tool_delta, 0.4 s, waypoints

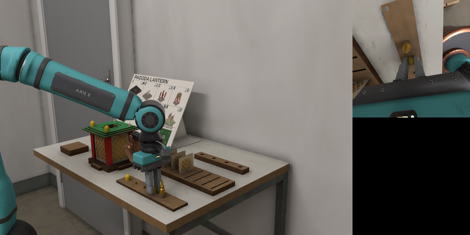R -80 479 1026, 0 100 0, -73 0 -68, 16. Camera 502, -1 25 97, 100 2 0

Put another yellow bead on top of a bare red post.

R480492439500500500484
